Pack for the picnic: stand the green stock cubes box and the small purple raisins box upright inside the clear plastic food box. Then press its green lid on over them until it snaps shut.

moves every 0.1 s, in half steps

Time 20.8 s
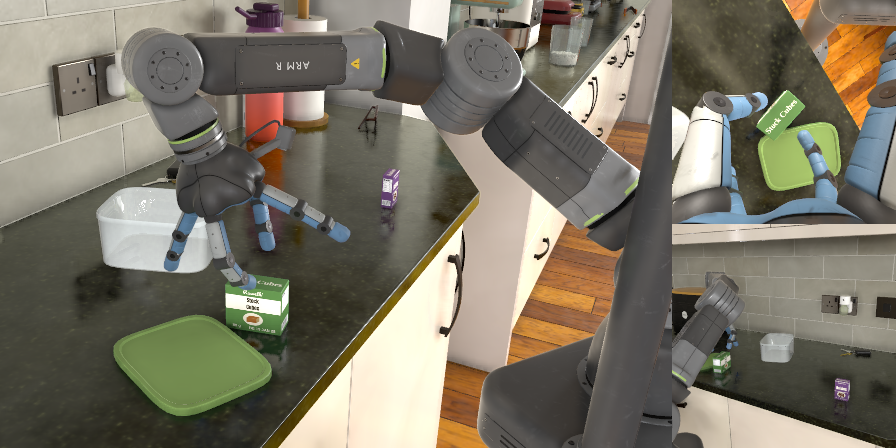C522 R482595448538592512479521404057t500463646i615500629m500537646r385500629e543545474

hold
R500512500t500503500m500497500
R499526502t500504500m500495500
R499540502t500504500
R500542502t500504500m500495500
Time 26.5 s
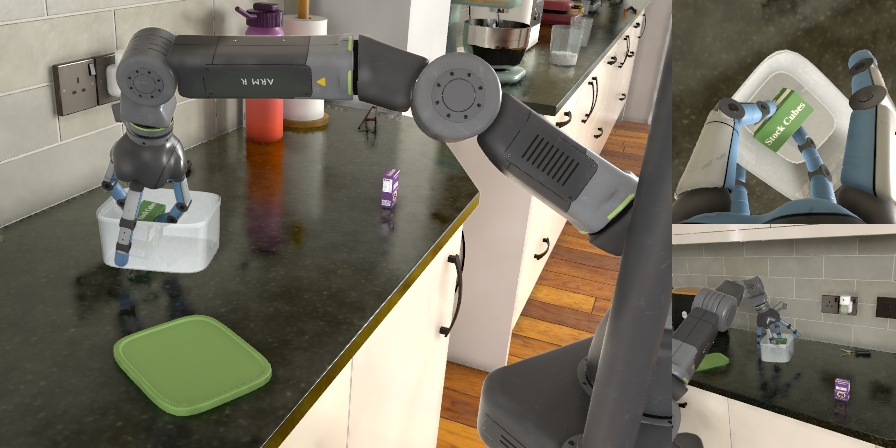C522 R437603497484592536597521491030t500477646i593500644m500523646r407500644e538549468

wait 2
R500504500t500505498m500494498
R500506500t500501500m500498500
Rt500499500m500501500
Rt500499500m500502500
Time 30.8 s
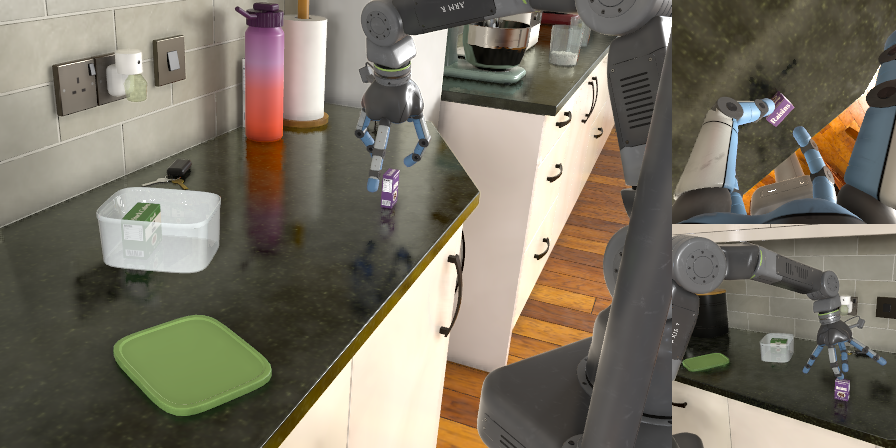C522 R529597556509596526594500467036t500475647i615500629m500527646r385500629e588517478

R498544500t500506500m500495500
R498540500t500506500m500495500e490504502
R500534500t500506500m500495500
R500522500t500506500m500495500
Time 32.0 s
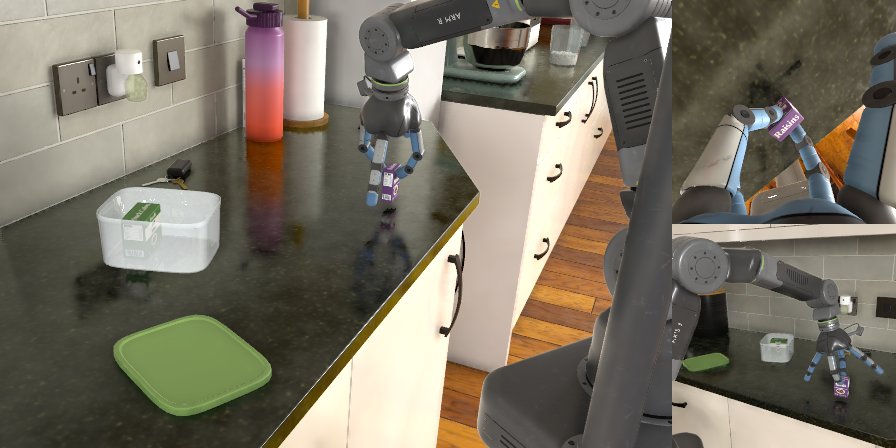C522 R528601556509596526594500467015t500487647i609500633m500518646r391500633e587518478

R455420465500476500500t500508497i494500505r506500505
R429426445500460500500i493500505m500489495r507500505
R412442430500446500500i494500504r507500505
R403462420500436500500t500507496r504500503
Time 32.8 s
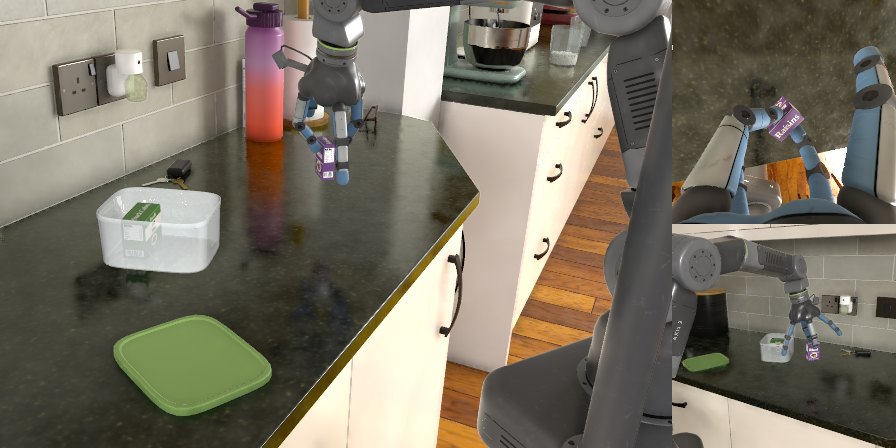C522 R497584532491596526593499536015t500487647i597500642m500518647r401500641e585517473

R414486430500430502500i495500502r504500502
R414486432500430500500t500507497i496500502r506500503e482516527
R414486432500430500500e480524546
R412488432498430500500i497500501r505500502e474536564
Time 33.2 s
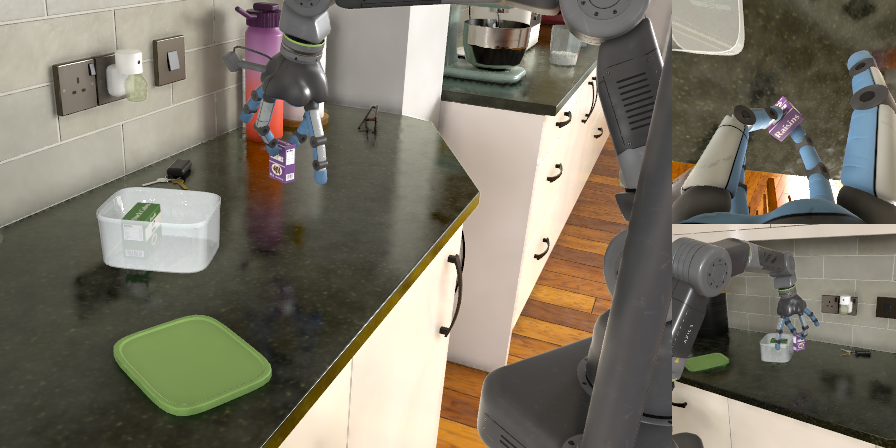C522 R481582520481596520569499572015t500487647i592500644m500518647r406500643e581519478

R409484429498430500500e463546568
R404484424499430502500r504500502e444556560
R399484421500432502500
R400490423500440502500
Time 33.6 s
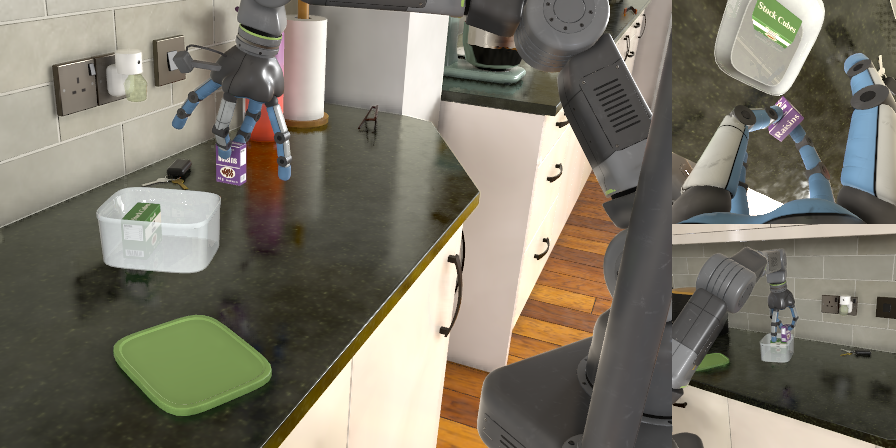C522 R466579508474596510537500593015t500487647i589500645m500518647r410500645e572529488

R407500427500450500500
R429512445500464500500
R454520463500476500500
R477516483
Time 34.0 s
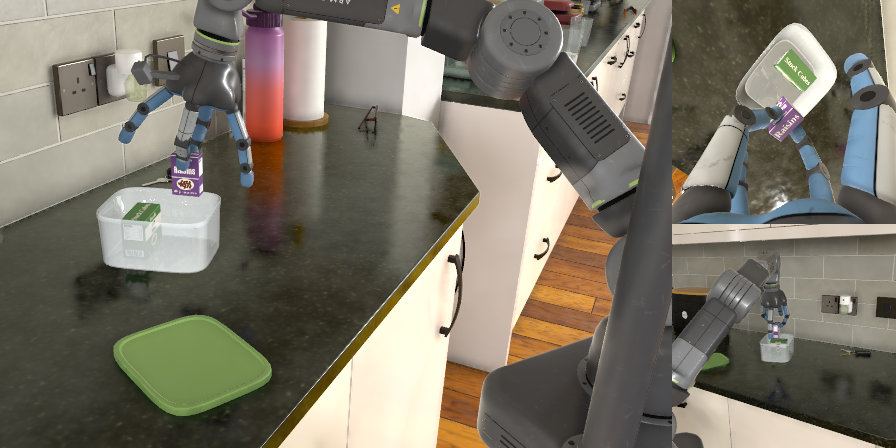C522 R451581497473596503511500599015t500487647i589500645m500518647r411500646e559537488

R490510492
hold
hold
R500500500
R500500500500498500500
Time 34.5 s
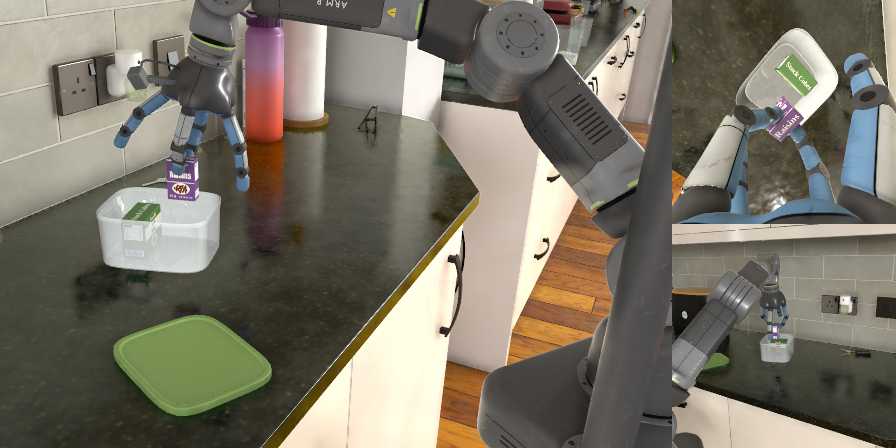C522 R450582496473596503510500600015t500487647i589500645m500518647r411500646e557538488

hold
hold
hold
R500514500
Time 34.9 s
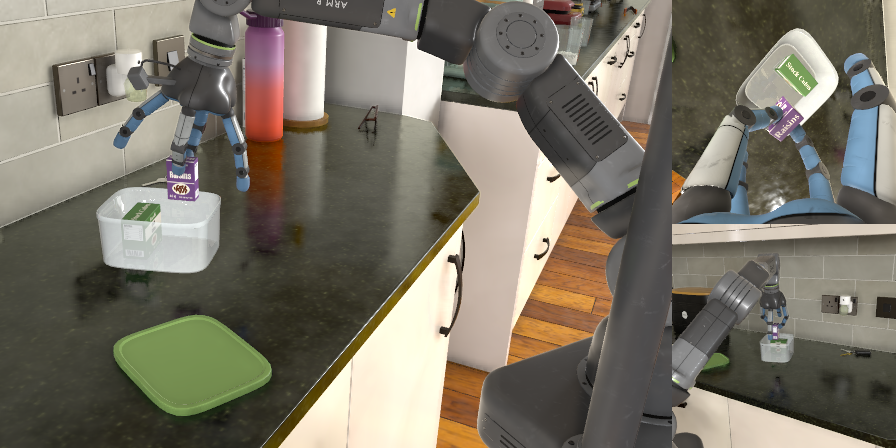C522 R450582496473596503509500600015t500487647i589500645m500518647r411500646e557538488

R500530500
R500550500
R500562500
R500570502500498500500
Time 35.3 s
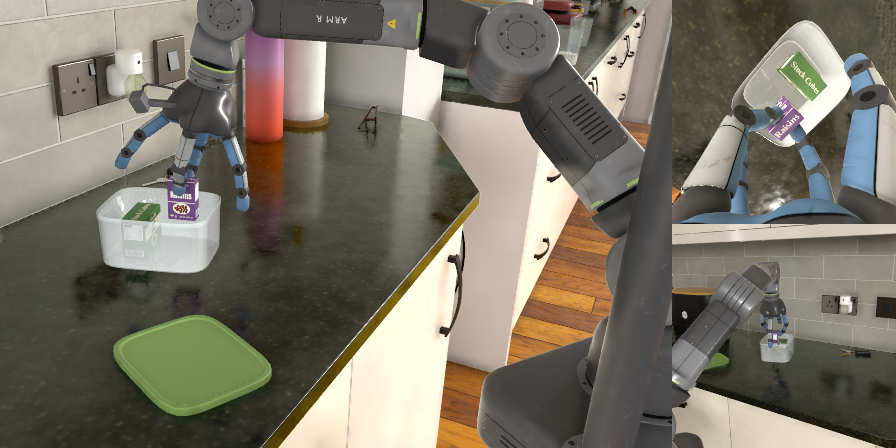C522 R450591496473596503509500600015t500487647i589500645m500518647r411500646e558539490

R500568502
R500558500m501488495
R500546500
R500530500
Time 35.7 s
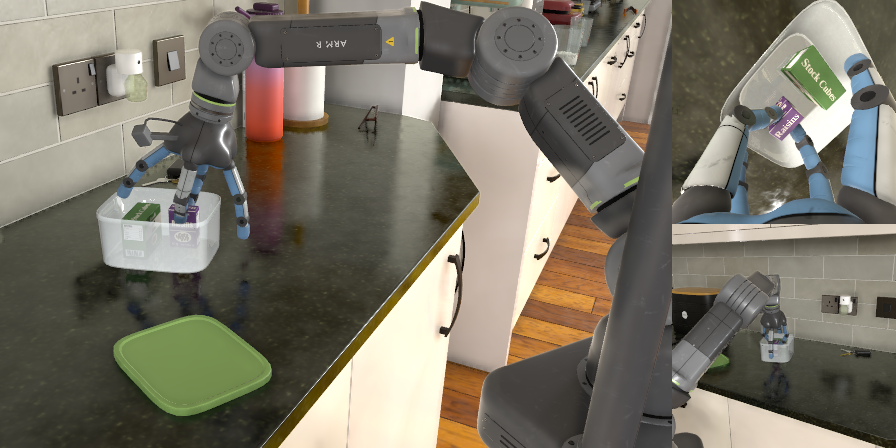C522 R450601496473596503508500600015t500487647i589500645m501518647r411500646e559540492

R500516500
R500506500
hold
hold
hold
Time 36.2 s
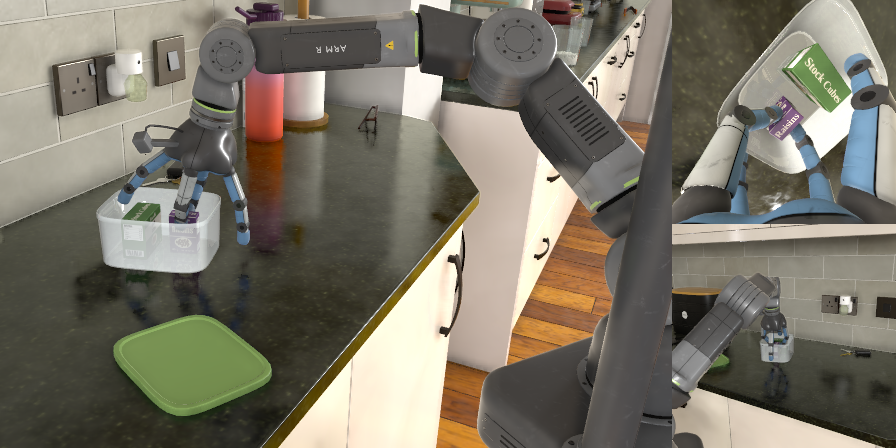C522 R450603496473596503508500600015t500487647i589500645m501518647r411500646e559541493

R500502500t500505497m500491496
R500504500t500502499m500497499
Rt500499500m500501500
Rt500499500
Rt500498500m500502500
R500498500t500498500m500502500
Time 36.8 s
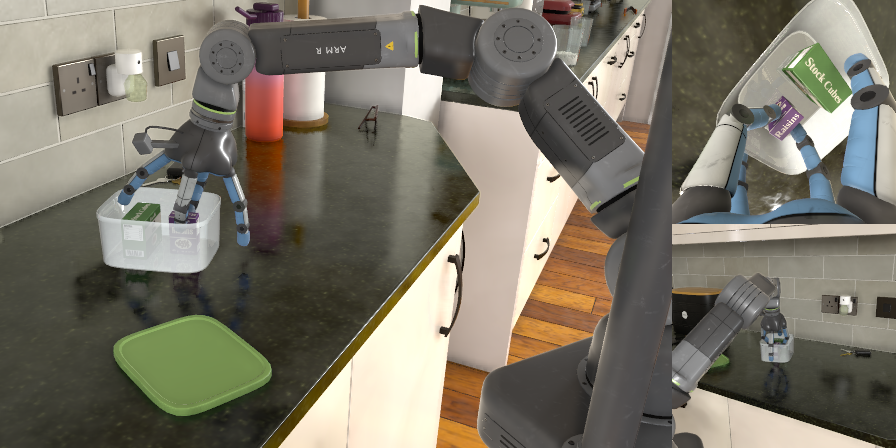C522 R450603496473596503508500600019t500484647i589500645m501520647r411500646e559541493

R500482500t500494500i505500498m500505500r495500498
R500460500t500494499i515500492m500503499r486500492
R500432498i517500491m499501499r485500491
R500418498i515500490m499499500r487500492
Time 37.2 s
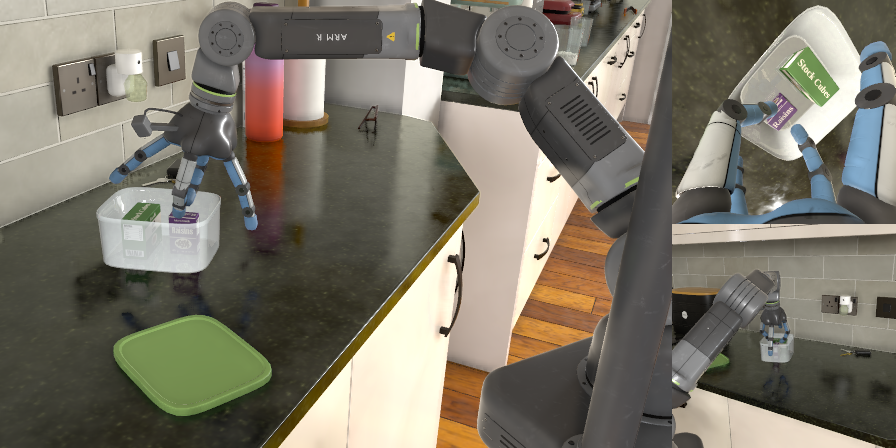C522 R450595496473596503508500600028t500478647i604500638m500523646r398500639e559540492

R500420498i511500492r488500492
R500438502i508500493r490500493
R500464502t500501500r493500494
Ri502500498
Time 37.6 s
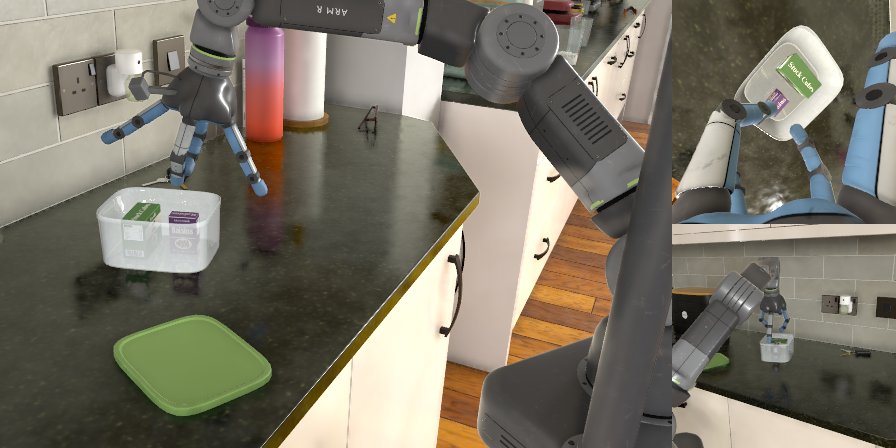C522 R450585496473596502508500600027t500478646i611500633m500522647r388500631e558539489

Ri504500496
Ri504500496r496500497
hold
R501502496t500497500m500502500r497500498
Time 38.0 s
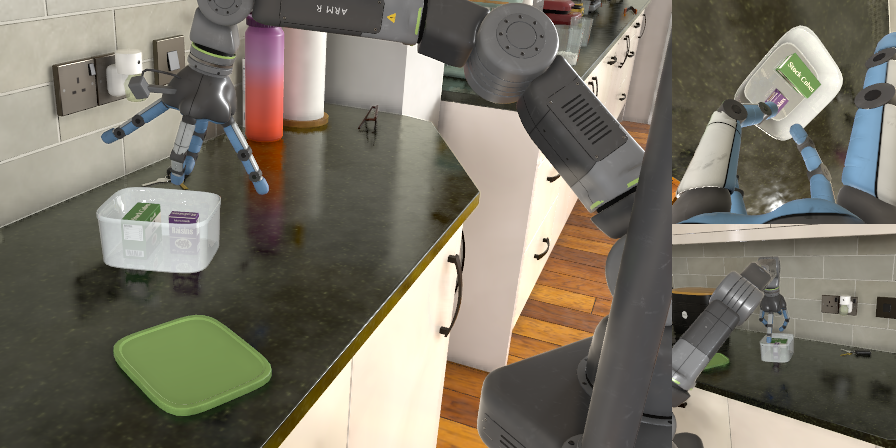C522 R450585496473596503508500600027t500479646i611500633m500522647r386500629e558539489

R506504480500504500500t500491500m500508500
R509508461500508498500t500486500m500513500e513478485
R517512432498516499500t500483500i504500496m500517500
R522518409497522497500t500483500m500519500
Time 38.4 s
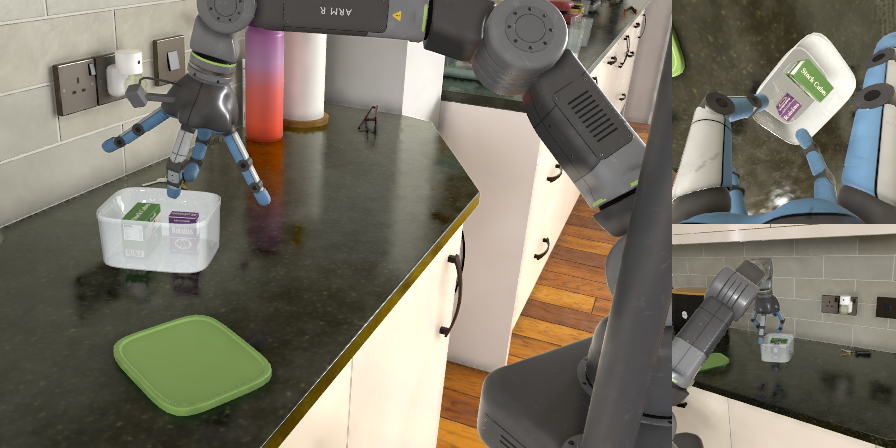C522 R452587488474596503515500599057t500462647i610500633m500536647r386500630e560536487

R527522389497532495500t500483500m500519500
R529524378496538493500t500483500m500519500
R532526373496542491500t500482500i504500496m500519500
R532526373496544491500t500482500m500519500
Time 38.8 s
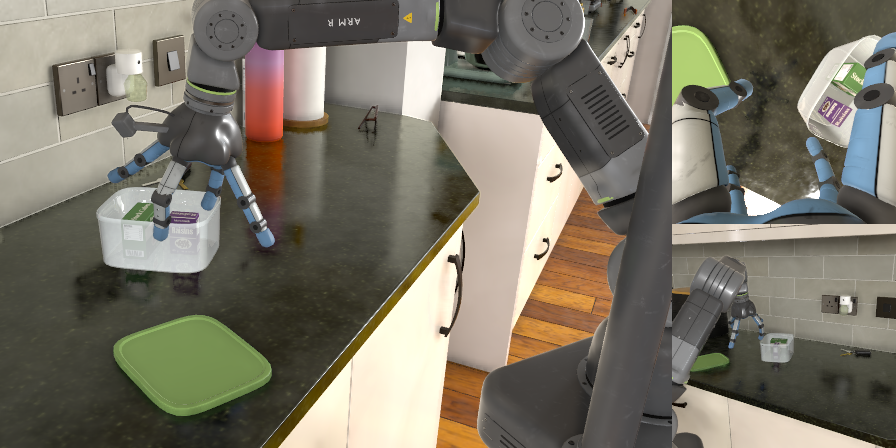C522 R457590469478597507534501594096t500443647i610500633m500556647r386500630e561530479

R532526373496546491500t500483500m500519499
R530526374496548491500t500482500i506500494m500519499
R530526374496546493500t500482500m500518500
R530528376496542493500t500489500m500513500
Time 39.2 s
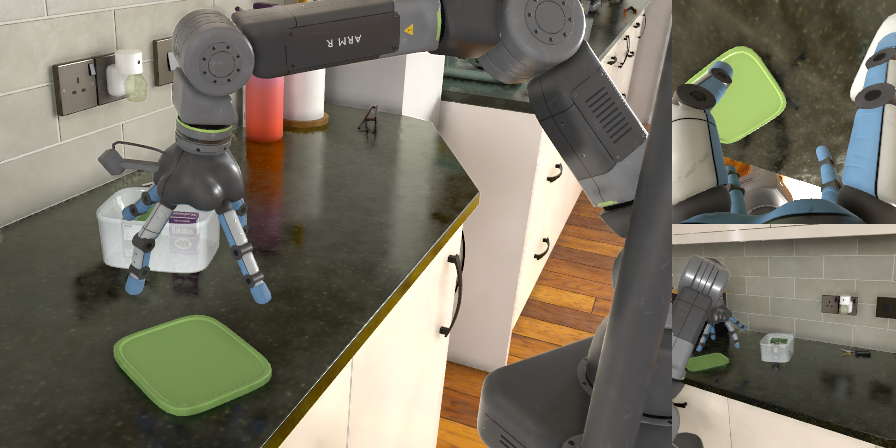C522 R463596443487599510562501578150t500417647i611500632m500583647r386500630e558529470

R528530384496536493500t500494500i504500496
R525536398497530495500
R518538426497522497500
R512534454498514499500
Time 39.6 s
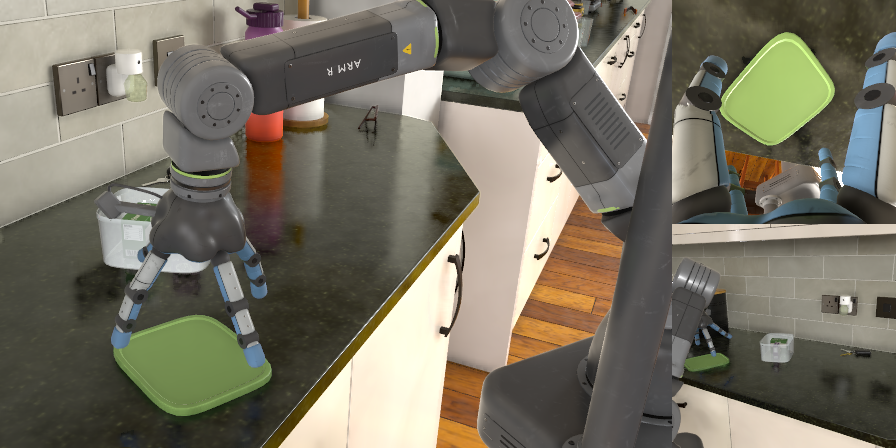C522 R467601427491599510574500567150t500414647i611500633m500586647r386500630e554530463

R505524478
R502512489i504500496
hold
R500502500
hold
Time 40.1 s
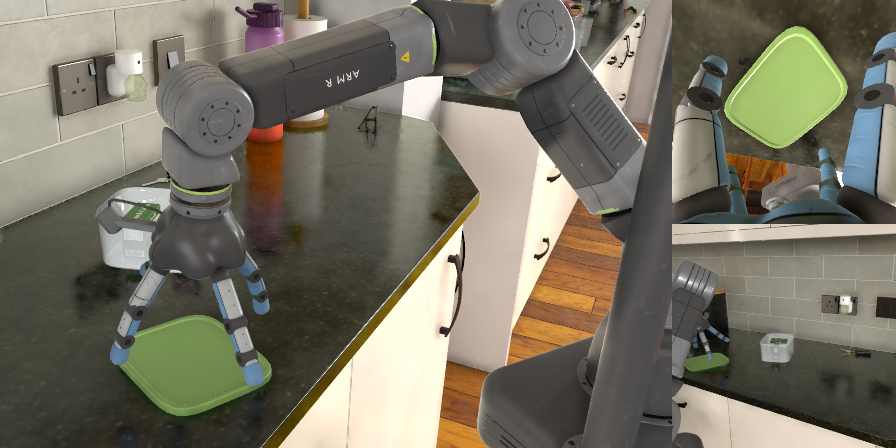C522 R467605424492599509576500565150t500414647i610500633m500586647r386500630e552531462

Ri504500496
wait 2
R500512500t500505500m500495500
R500526500
R500538500
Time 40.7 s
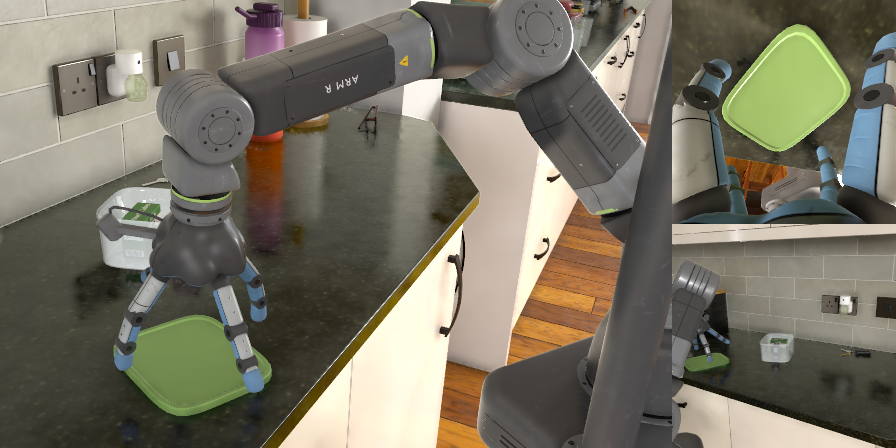C522 R467607424492599509576500565147t500418647i610500633m500582647r386500630e552531462

R500540500t500503499m500497499e493506497
R500538500t500503500m500496500e493506496
R500534500t500503500m500496500
Rt500503500m500496500
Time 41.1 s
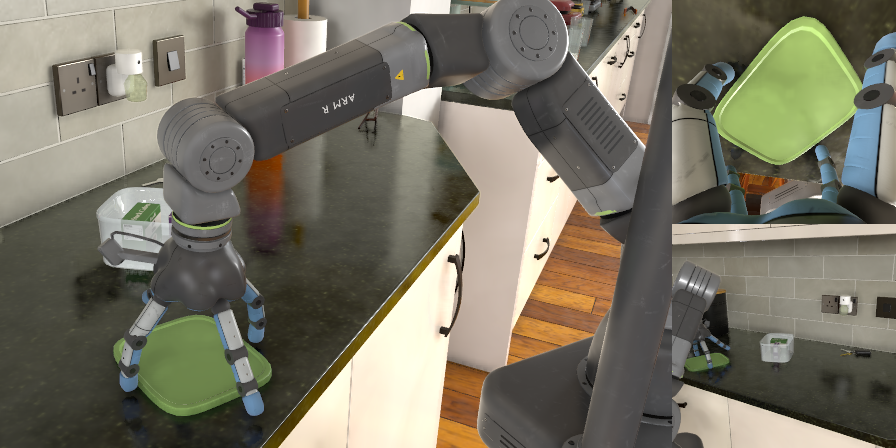C522 R467614424492599509576500565139t500422647i610500633m500577647r386500630e551532462

Rt500503500m500496500
R500502500t500503500m500496500
Rt500503500m500496500
Rt500499500m500499500
Rt500503501i503500497m500492502r501500500
Rt500509502i501500500m500485503r504500503
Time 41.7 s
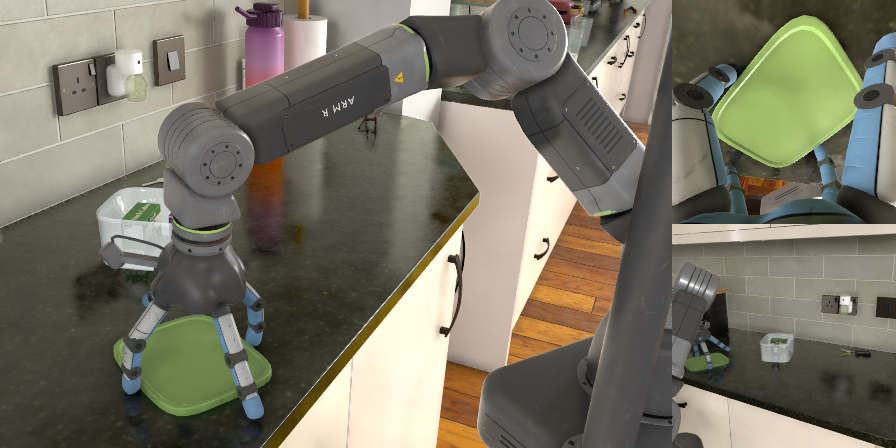C522 R467615425492599509576500565135t500424647i610500633m500575647r387500631e551533462

Rt500512502i497500502m500481502r506500505
Ri495500504r506500505
R500498500t500512501i494500505m500481501r505500503
R498482500i493500505r505500503
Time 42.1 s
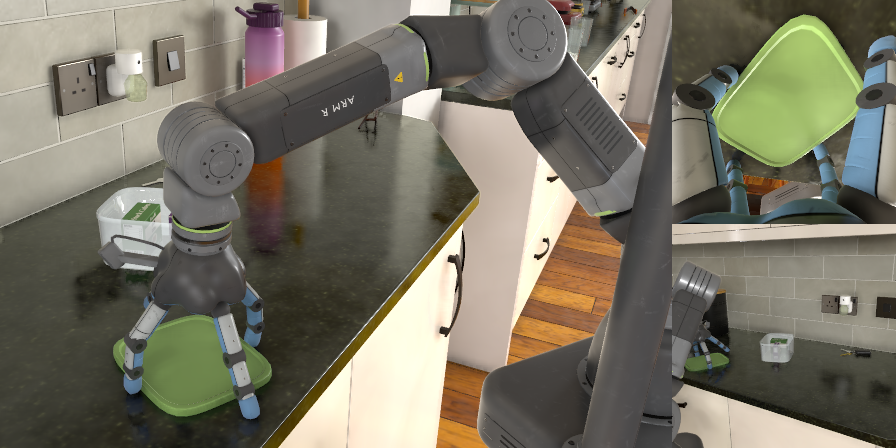C522 R467614424492599509576500565131t500425647i606500637m500572647r394500637e551533462

R497458505i495500503
R495428514500498500500
R492406527500492500500i496500502r498500499
R482402554500482500500i495500503
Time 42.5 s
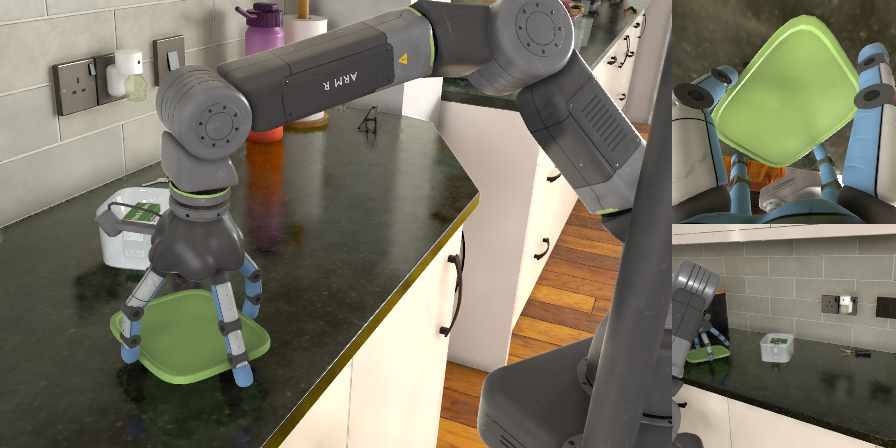C522 R467606426492599509576500565131t500425647i600500640m500572647r403500642e553531462

R474412580500474500500i494500503
R466440609500468500500
R462462620500462500500i496500502
R458482629502458500500i496500502
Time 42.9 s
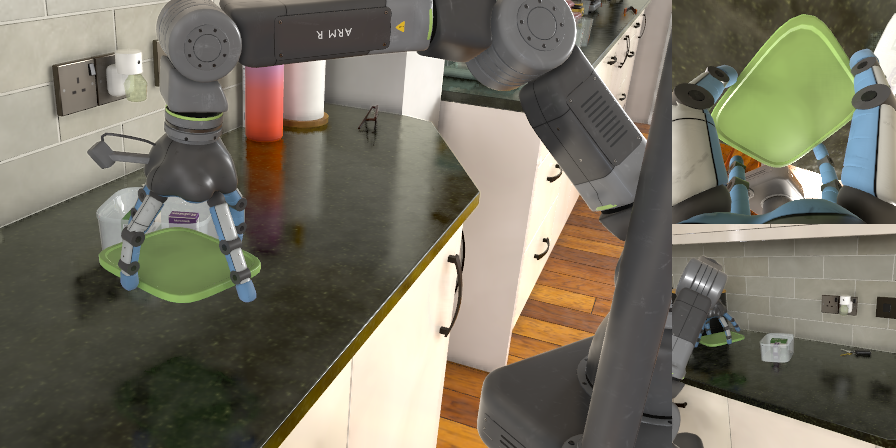C522 R461591444490599507562500579131t500425647i594500643m500572647r400500640e554531468

R456488629502456500500
R456492629500454500500
R457492631500454500500
R458492629500456500500
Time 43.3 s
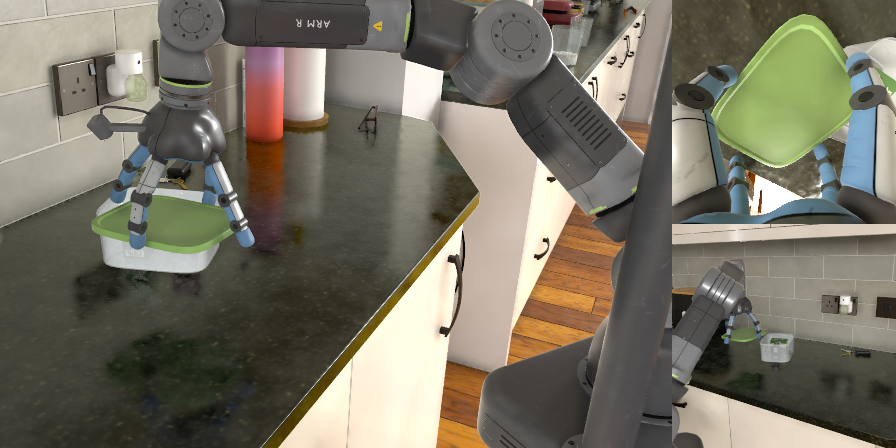C522 R454589467489599504537500593131t500425647i591500645m500572647r399500640e551538477

R458492627502460500500
R460498618500466500500
R464506607500472500500
R472516583500480502500
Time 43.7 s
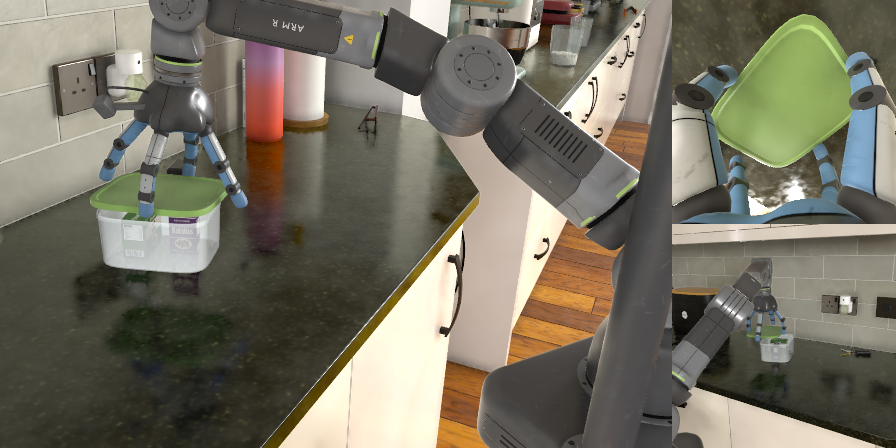C522 R447588489488599501515501599131t500425647i591500645m500572647r399500640e542550479

R481524558502486501500
R489520531
R495512514
hold
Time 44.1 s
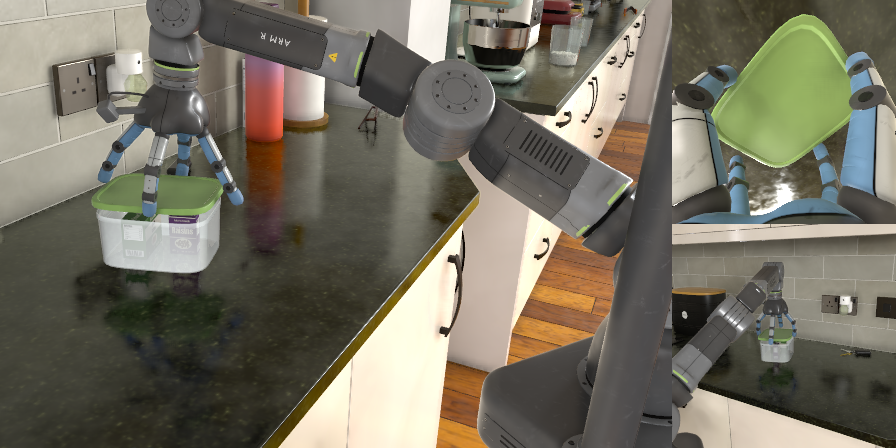C522 R445592496488599501509500600131t500425647i591500645m500572647r399500640e538556479

hold
hold
R499508502500500502500
R499518502
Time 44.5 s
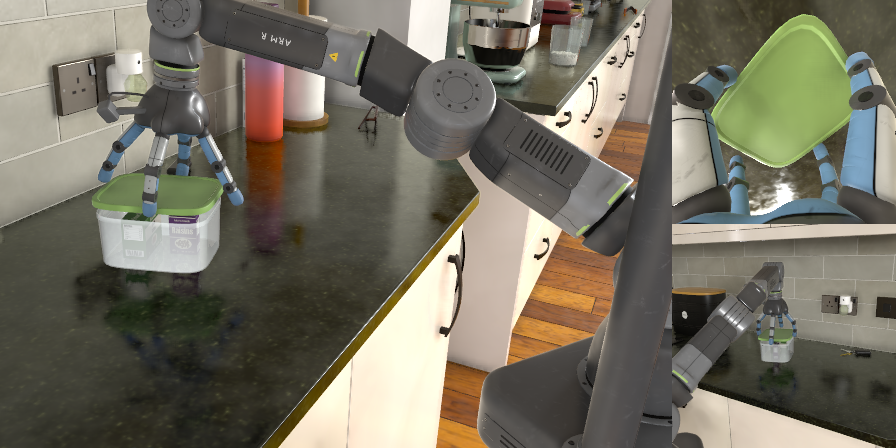C522 R445592497487599501509500600131t500425647i591500645m500572647r399500640e539555479

R500522502
R500520500
R502516500
R500514500
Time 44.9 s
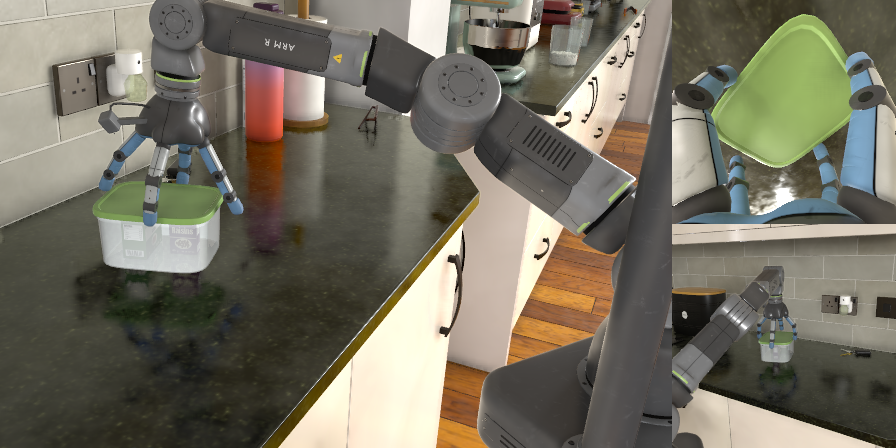C522 R445596497487599501509500600131t500425647i591500645m500572647r399500640e541554482

R500510500
R500506500
hold
hold
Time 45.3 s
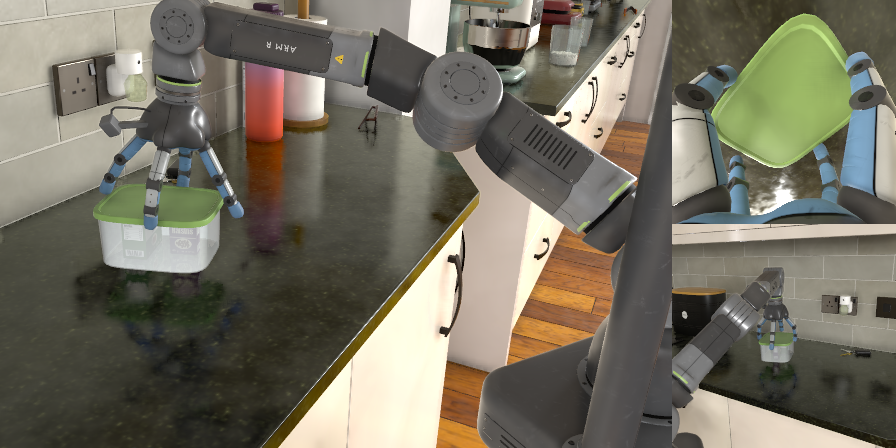C522 R445597497487599501509500600131t500425647i591500645m500572647r399500640e541554483

Rt500513502i499500500m498483502
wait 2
R500502500t500506501m500491501
R500500500t500499500m501500500
R500498500m500501500
R498498500t500499500m500501500
R489494498501498504500t500498500m500502500
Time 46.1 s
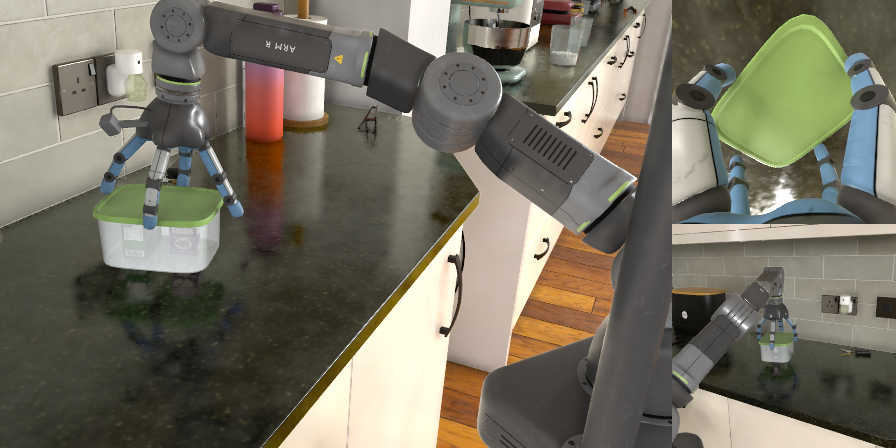C522 R444596497487599501509500600135t500423647i590500645m500574647r399500640e541554483

R481490498t500497500m500503500
R482480500499500504500t500495500i510500495m500507500r494500496
R490476500t500497500i514500492
R498480500t500499500i514500492r489500492
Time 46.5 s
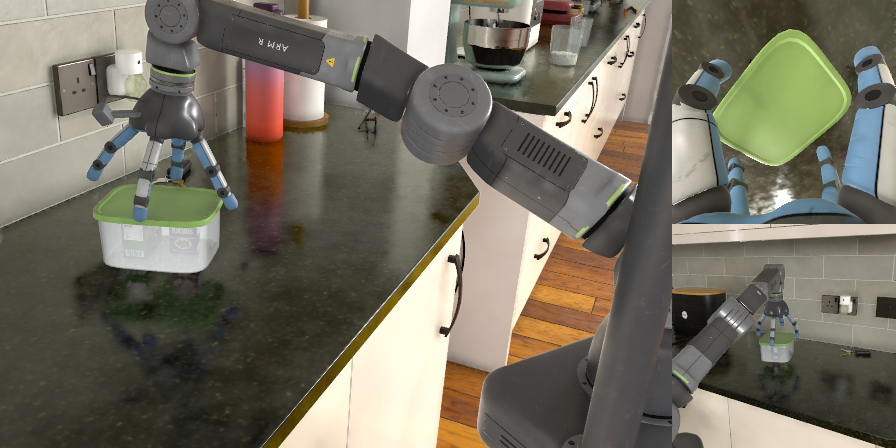C522 R442593497485599501509501600147t500418646i599500640m500581647r396500638e538557479

Ri513500491
Ri510500493r493500494
Ri509500494r494500494
Ri506500495r496500496
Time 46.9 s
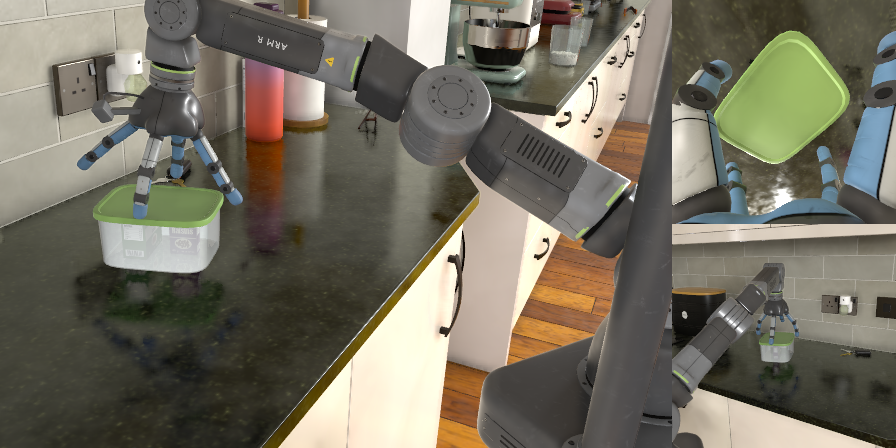C522 R442592497485599501509500600147t500419647i611500632m500581647r390500633e537557478

Rt500501500i503500497m500497500r495500496
R500502500t500507500m500492500
Rt500512500m500488500
R500504500t500511500m500489500
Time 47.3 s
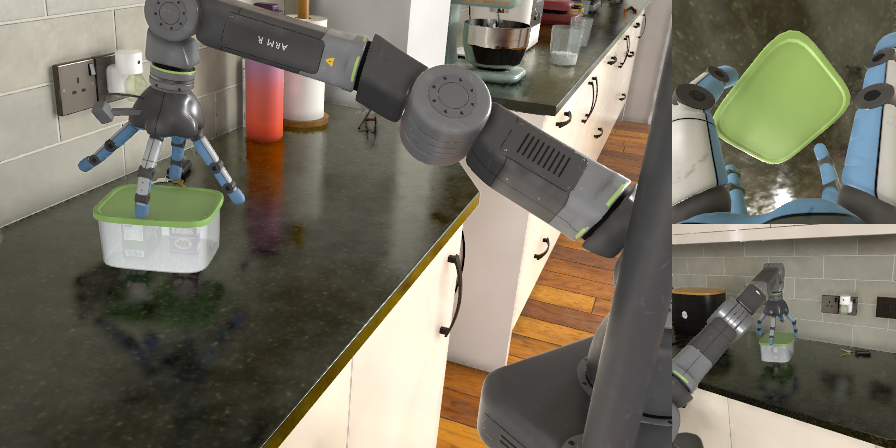C522 R442593497485599501509500600132t500426647i610500633m500574647r387500631e537557478

Rt500507500m500489500
Rt500505500m500488500
Rt500504500m500488500
R500502500t500506500m500490500
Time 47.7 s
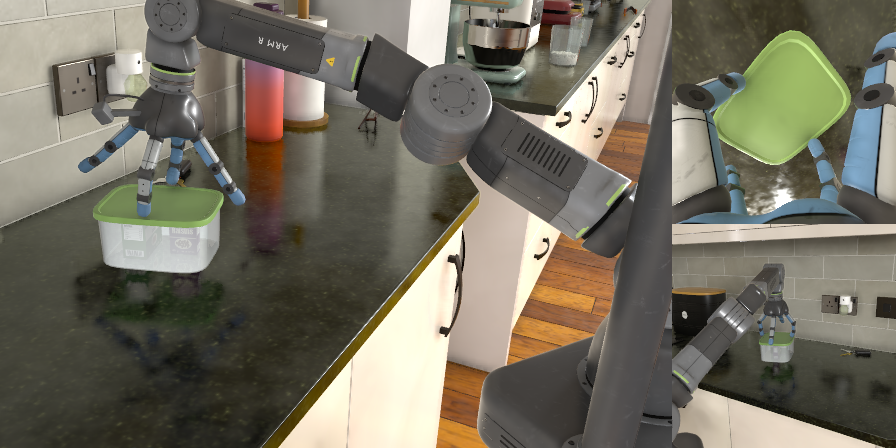C522 R442593497485599501509500600107t500435647i610500633m500558647r387500630e538557478

Rt500508500m500495500
Rt500509500m500496500
Rt500508500
Rt500499500i504500496m500494500r499500499
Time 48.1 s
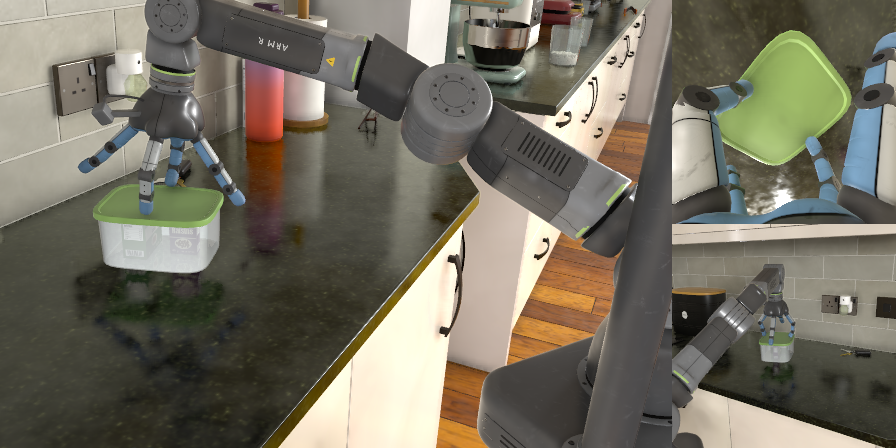C522 R442593497485599501509500600092t500445647i610500633m500553647r387500630e538557479

Rm500499500
Rt500502500i505500496
Rt500505500i504500496m500497500
R500506500t500504500i504500496m500502500r498500498
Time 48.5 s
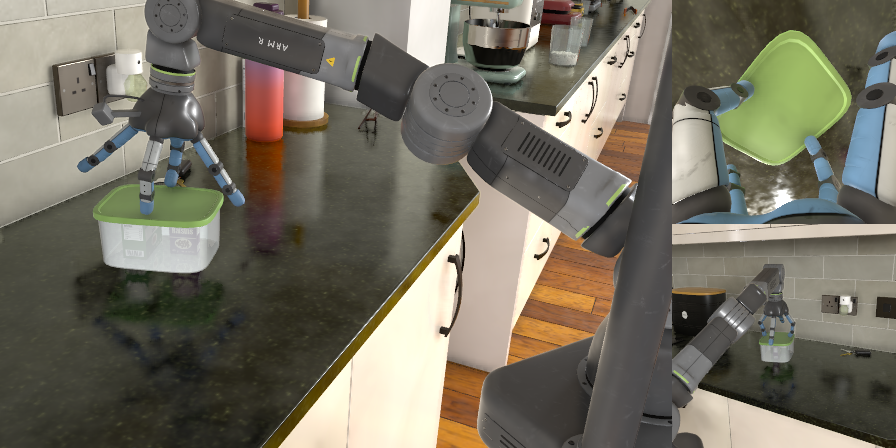C522 R442593497485599501509500600090t500445647i611500632m500552647r387500631e538557479

R500512500i504500496
R500520500i504500496r497500497
R500526500i504500496
R500532500
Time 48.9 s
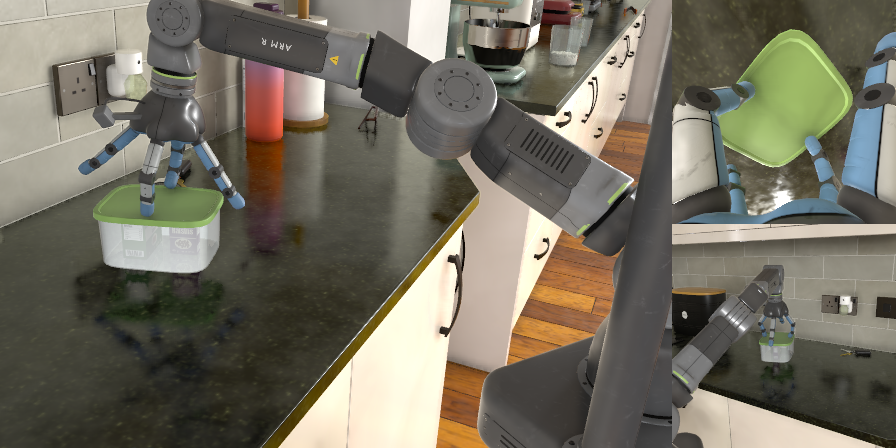C522 R442594497484599501509500600089t500446646i610500633m501551646r388500631e539556480

R500538500t500501500m499503501
R498540500m498503501
Ri504500496m497504502
R498536500
R498532500
R498512500m496504503
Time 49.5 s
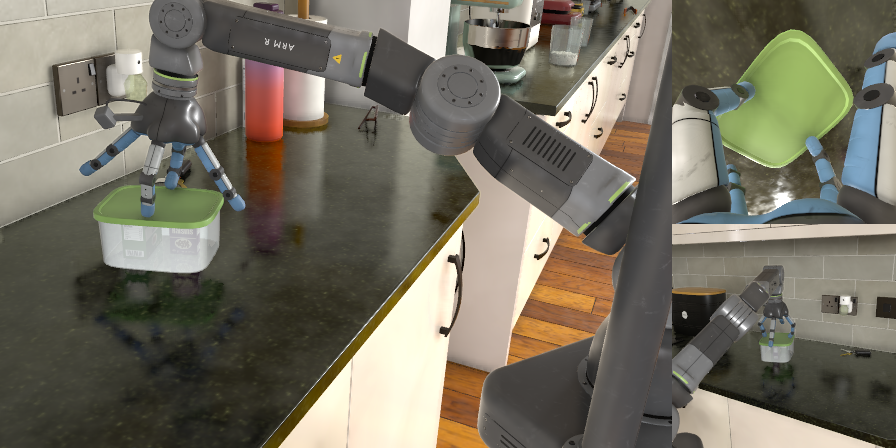C522 R442595497483599501510500600089t500447646i610500633m502552645r388500631e540555482

R498492500t500501501i504500496
R498488500i506500494m496505503
R500490502500500500500m496505502
Rt500499500m500499500
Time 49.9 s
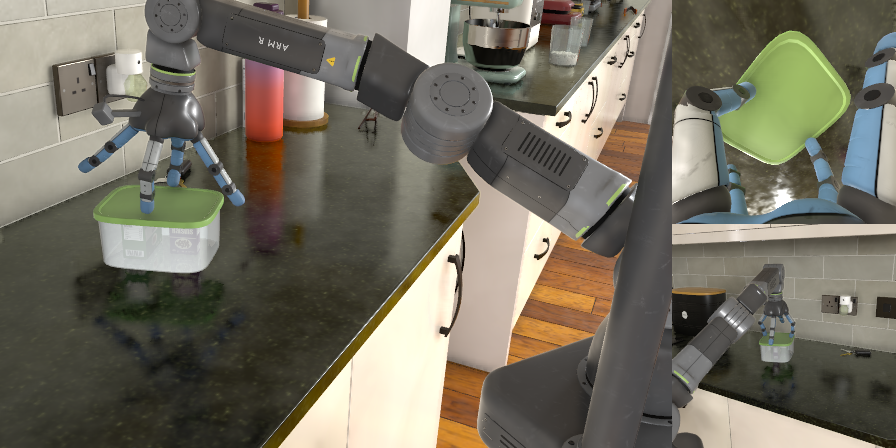C522 R442593497485599501509500600093t500448647i611500633m498557648r388500631e538557479

Ri504500496m502497499
hold
Rt500495500m502503499
R500496500t500489500m501510499
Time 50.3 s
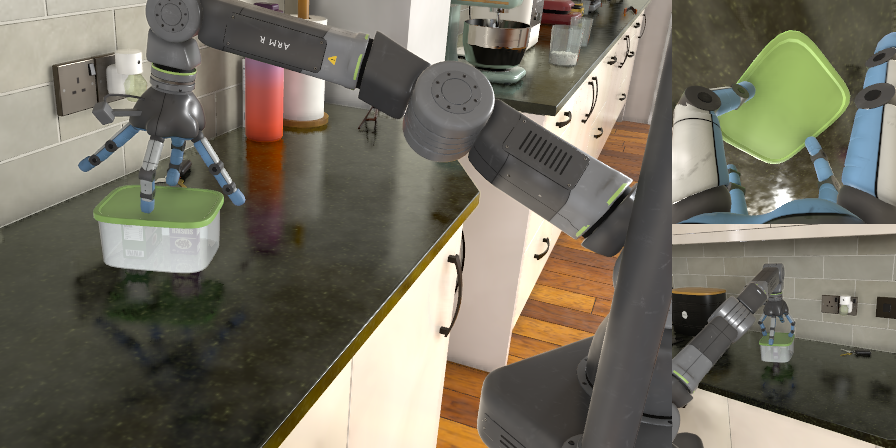C522 R442593497484599501509500600093t500446647i611500633m500554647r388500631e538556479

Rt500485500m500515500
R498496500t500484500i504500496m500518500
Rt500482500m500518500
R500502500m500513499
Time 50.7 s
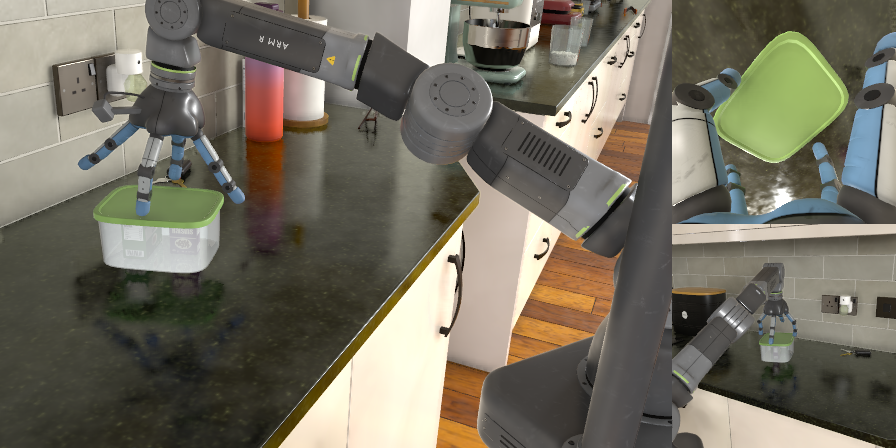C522 R442592497484599501509500600132t500426647i610500633m500574647r387500631e537557478

R500506500
R500522500i504500496
R500538500
R502534500
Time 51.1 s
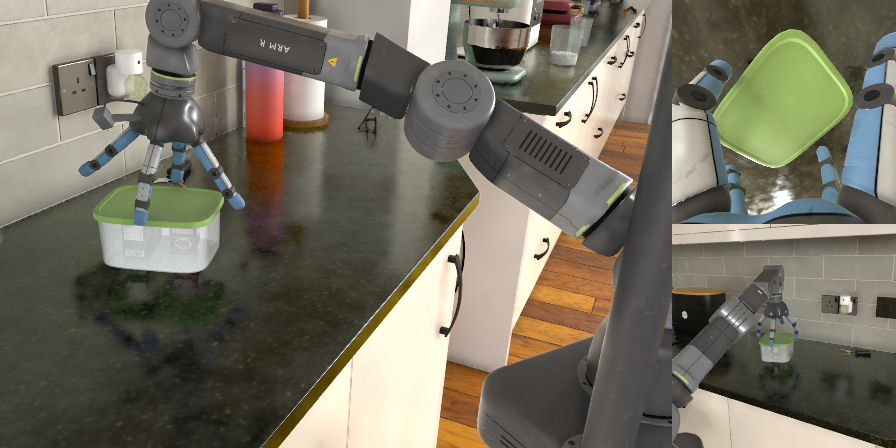C522 R442596497484599502509500600146t500419647i610500633m500581647r387500631e539556481

hold
Ri504500496
hold
hold
Rt500506500i505500496m500494500r498500498
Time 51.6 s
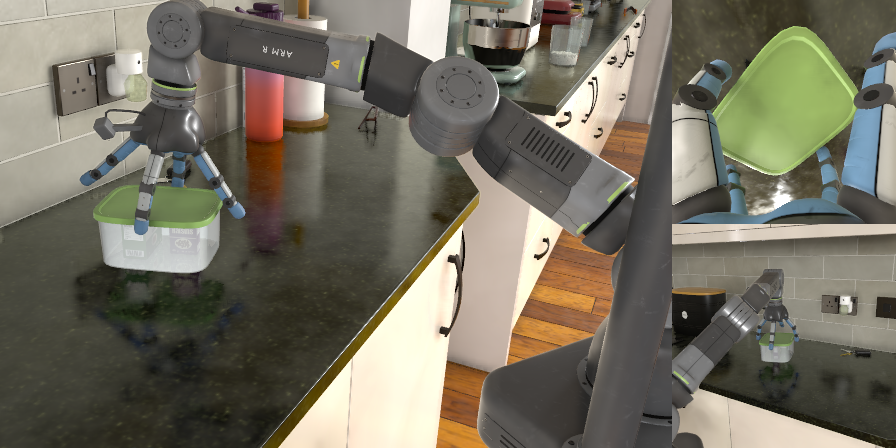C522 R442598497484599501509500600146t500418647i610500633m500581646r387500631e540555483

Rt500511500m500489500
Rt500503500m500495501
Rt500498499m500501500
Rt500500501i501500499m500493502r498500498
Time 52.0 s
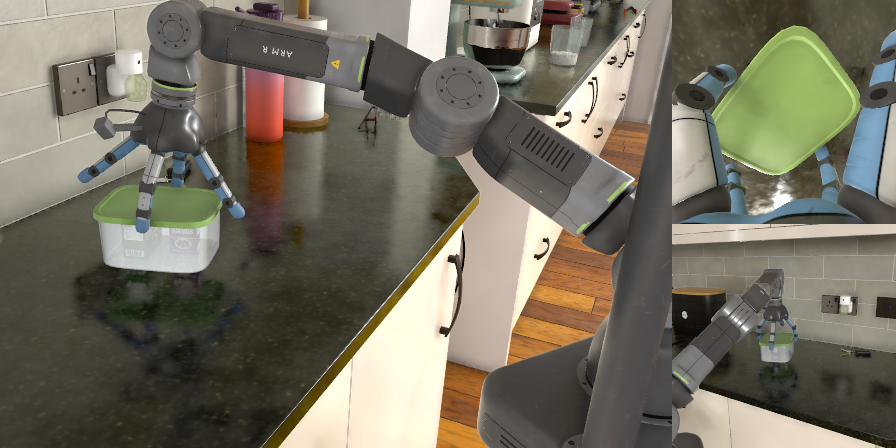C522 R442598497484599501509500600136t500424647i613500630m500576647r388500632e540555483

Rt500506502i498500502m500485502r501500500
Rt500512502i494500505m500479502r504500503
Ri492500506r506500505
Rt500511501i492500506m500481501r505500503
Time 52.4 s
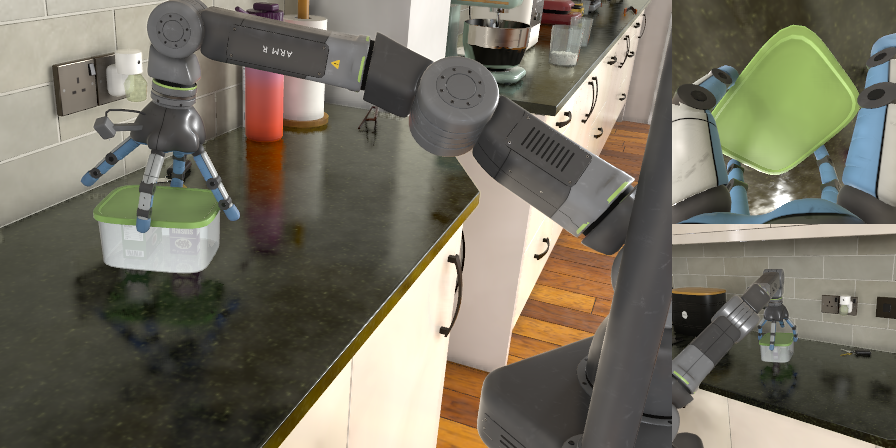C522 R442598497484599501509500600131t500426648i607500636m500573647r395500638e540555483

R498498500i493500505m500480501r503500502
R498492500i493500504r502500502
R500486500i494500504r506500504
R500484500i494500503m501482501r504500503
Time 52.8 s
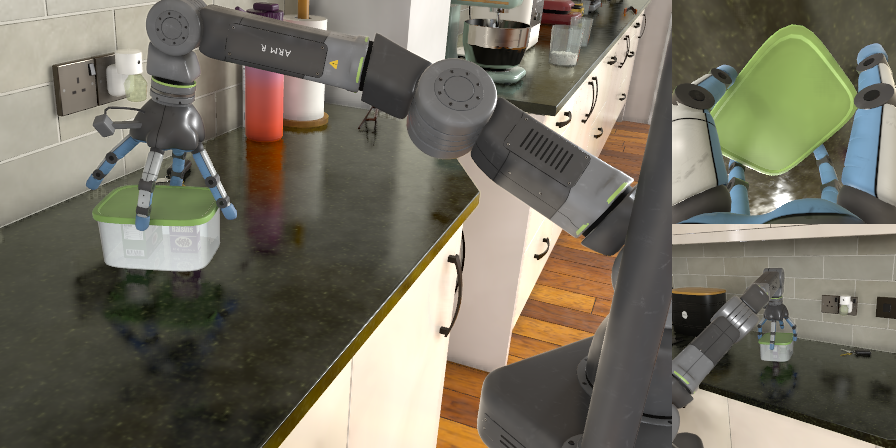C522 R442597497485599501509500600131t500425647i599500641m500572647r399500640e540556482

Ri494500503r501500501
hold
Rt500512502i495500502m498483502
hold
Ri496500502
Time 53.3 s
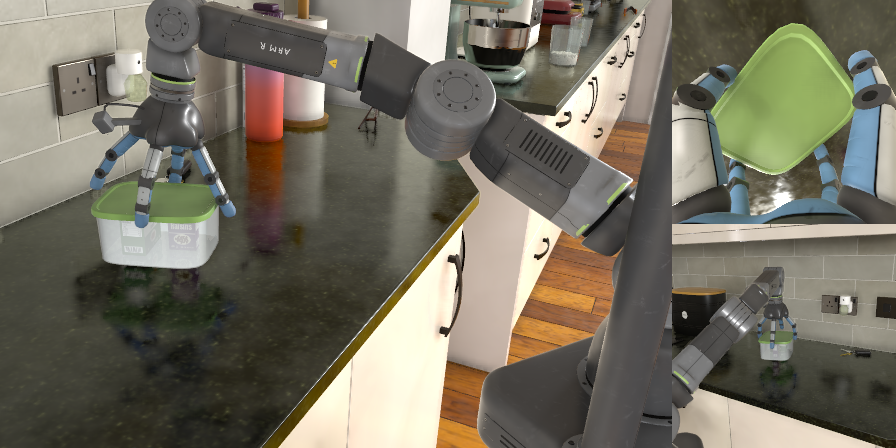C522 R442596497484599501509500600131t500425647i592500644m500572647r399500640e539556481

hold
R500502500
R502510500
R502512500
